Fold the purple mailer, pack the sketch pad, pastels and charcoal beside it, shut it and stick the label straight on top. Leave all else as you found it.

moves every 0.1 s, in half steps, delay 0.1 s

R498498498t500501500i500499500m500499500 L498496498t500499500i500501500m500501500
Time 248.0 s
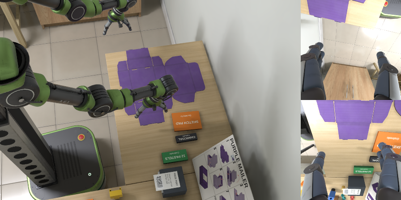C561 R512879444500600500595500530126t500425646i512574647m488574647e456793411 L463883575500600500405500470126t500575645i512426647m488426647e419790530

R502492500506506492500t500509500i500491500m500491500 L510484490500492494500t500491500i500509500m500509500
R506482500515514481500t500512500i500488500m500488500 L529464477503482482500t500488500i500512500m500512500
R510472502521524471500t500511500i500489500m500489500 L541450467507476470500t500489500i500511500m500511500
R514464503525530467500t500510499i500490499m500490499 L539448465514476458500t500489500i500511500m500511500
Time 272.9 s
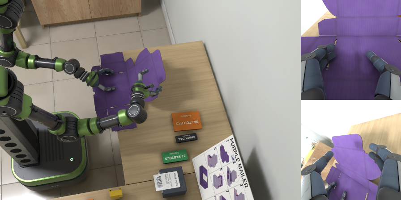C561 R512860478549543576557550435087t500447645i512552647m488552647e414873416 L457909507589541521518511402076t500547645i512454647m488454647e319878524

R381516466496502502500t500505500i500495500m500496500 L504512500493498538500t500503501
R361526459490504506500t500505500i500495500m500496500 L506512502490496544500
R361544461482506511500t500505500i500495500m500496500 L506514502490496548500
R369560463471508519500t500505500i500495500m500496500 L506516504490494548500
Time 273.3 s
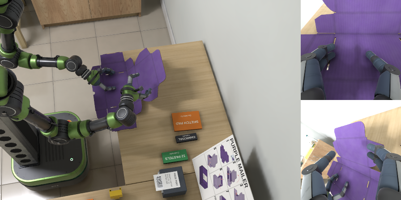C561 R497862474549545574556549433076t500453645i512546647m488548647e400878414 L458909507582554520517510402076t500546645i512454647m488453646e324879523

R375576467465510525500t500505500i500495500m500496500 L506516504490494548500m500502500
R379584470459512527500t500505500i500495500m500496500 L506518504488494548500
R379588474459512525500t500505500i500495500m500495500 L506520504488494548500
R381590480461512521500t500505500i500495500m500495500 L506520504488494548500t500504501m500503501
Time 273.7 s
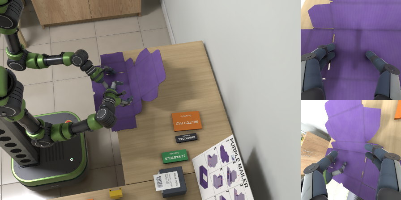C561 R476873468547562562547542422065t500459645i512540647m488543647e381882412 L459909507566573517517508402076t500547645i512454647m488453646e335882521

R378590492470512511500t500505500i500495500m500495500 L506522504488494548500
R378592504476512501500t500505500i500495500m500495500 L506522504488494550500
R375592513482512493500t500505500i500495500m500495500 L506524504488494550500m500504501
R375592519486510487500t500505500i500495500m500495500 L506524504488494548500
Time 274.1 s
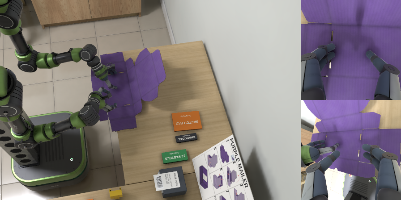C561 R457888465546576546538530413054t500465645i512535647m488538647e359882409 L460909508546588512517505402077t500547646i512454647m488453646e349883520

R375592525489510484500t500505500i500495500m500495500 L506526504490492548500m500504501
R377592526489510482500t500505500i500495500m500495500 L506526502490492546500t500503500
R393596522491508482500t500505500i500495500m500494500 L504526502493494538500m500504501
R419602517493506486500t500505500i500495500m500494500
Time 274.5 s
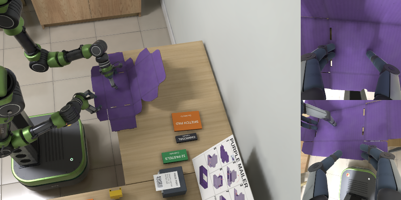C561 R437903469554575537534521408043t500471646i512529647m488532647e336874394 L461909508523597507518503402077t500548646i512454647m488453646e364882520

R451608514496504490500t500505500i500495500m500494500
R480612513t500505500i500495500m500494500 Lm500505502
R510594512t500505500i500495500m500494500
R536564513t500505500i500495500m500494500
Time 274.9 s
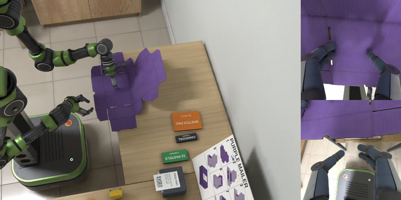C561 R426920472560573533533515407031t500477646i512524647m488526647e336870379 L462909508514599505518502402077t500548645i512454647m488453646e369881521

R554532514t500505500i500495500m500494500
R562510514t500505500i500495500m500494500
R550500510t500505500i500495500m500494500 Lt500502501
R532498505t500505500i500495500m500494500 Lm500505501
